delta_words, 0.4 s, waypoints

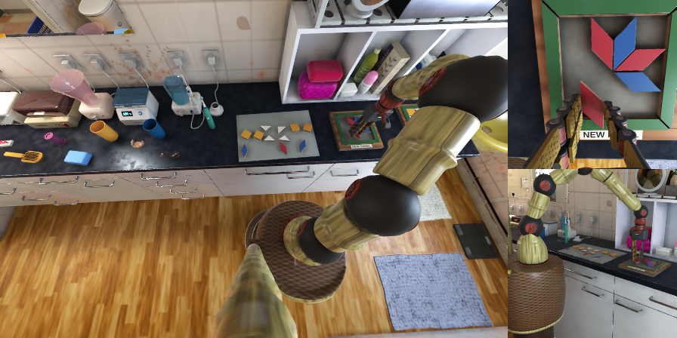R 532 749 494, -2 100 0, 100 2 9, 31. Camera 812, 0 93 36, 100 0 0

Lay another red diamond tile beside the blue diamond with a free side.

R right 49 down 6 away 10 cw 1 tipright 1 close 3
